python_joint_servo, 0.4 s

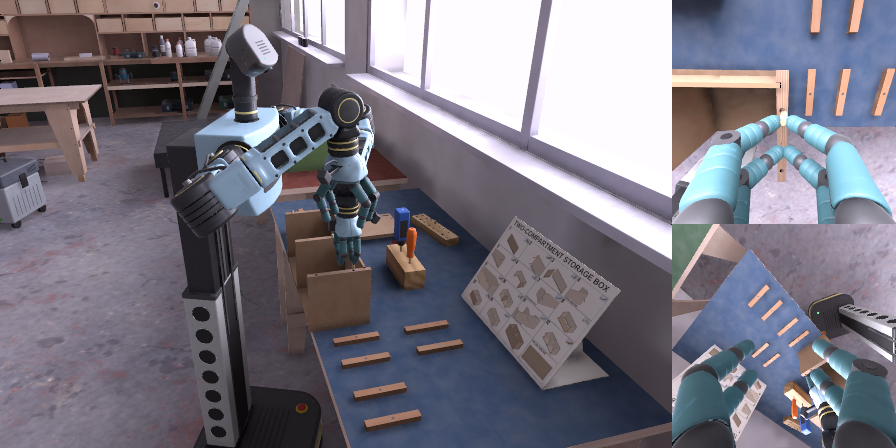R joints 127 81 -93 111 -72 115 54, 373 -373 1321, 6 3 -100, -94 34 -4, 60, tips 19 -38 131, 19 38 131, -19 38 131, -19 -39 131. L joints 98 -7 -105 90 -82 74 26, 343 -123 1075, 0 0 -100, 37 -93 0, 3, tips 19 9 131, 19 -11 131, -19 -7 130, -19 6 130. Torso joints 859. Base. Camera 480 -1278 1735, -13 89 -43, 99 14 -1
right.servo_j([2.224, 1.420, -1.629, 1.940, -1.249, 2.011, 0.948])
right.gripper.move(0.060)
right.move_thumb(0.019, -0.038, 0.131)
right.move_index(0.019, 0.038, 0.131)
right.move_middle(-0.019, 0.038, 0.131)
right.move_ring(-0.019, -0.039, 0.131)
left.servo_j([1.707, -0.124, -1.834, 1.570, -1.431, 1.292, 0.460])
left.gripper.move(0.003)
left.move_thumb(0.019, 0.009, 0.131)
left.move_index(0.019, -0.011, 0.131)
left.move_middle(-0.019, -0.007, 0.130)
left.move_ring(-0.019, 0.006, 0.130)
torso.move(0.859)
base.move(0.000, 0.000, 0.000)

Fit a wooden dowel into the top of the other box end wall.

right.servo_j([2.224, 1.420, -1.629, 1.940, -1.249, 2.011, 0.947])
right.gripper.move(0.059)
left.servo_j([1.705, -0.124, -1.837, 1.570, -1.435, 1.288, 0.462])
left.gripper.move(0.000)
left.move_thumb(0.019, 0.005, 0.129)
left.move_index(0.019, -0.002, 0.128)
left.move_middle(-0.019, -0.002, 0.128)
left.move_ring(-0.019, 0.001, 0.128)
